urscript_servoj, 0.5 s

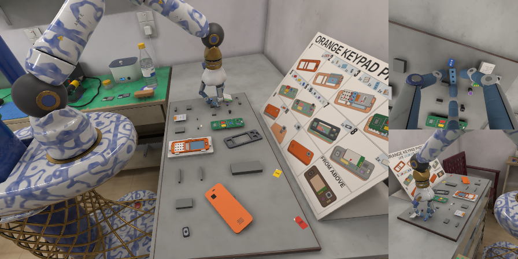R joints -38 46 -32 93 35 51 14, 547 156 31, -1 7 -100, 92 -39 -3, 30, tips 0 -23 147, 20 11 146, -20 12 147. Torso joints 456. Base. Camera 373 -513 453, 8 77 -63, 97 -21 -12
servoj([-0.6662, 0.8096, -0.5612, 1.6165, 0.6127, 0.8871, 0.2436])
rq_move(201)
set_thumb([0.000, -0.023, 0.147])
set_index([0.020, 0.011, 0.146])
set_middle([-0.020, 0.012, 0.147])
set_torso([0.456])
set_base([0.000, 0.000, 0.0000])

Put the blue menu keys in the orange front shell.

servoj([-0.6780, 0.8112, -0.5592, 1.6101, 0.6117, 0.8895, 0.2609])
